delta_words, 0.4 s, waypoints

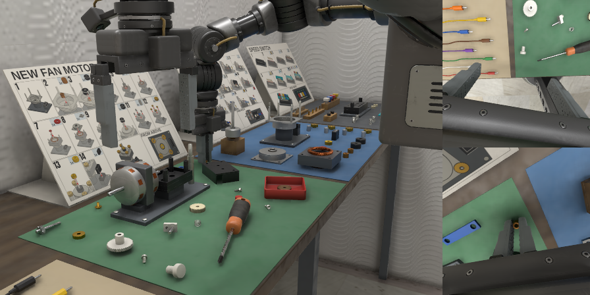R -44 328 1100, 0 100 0, 70 0 71, 10. L -89 125 551, 1 100 0, 71 -1 71, 110. Base. Camera 345, 0 26 96, 100 1 0

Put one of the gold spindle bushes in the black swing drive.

R left 4 up 28 near 13 ccw 1 close 10 L right 0 B500500500
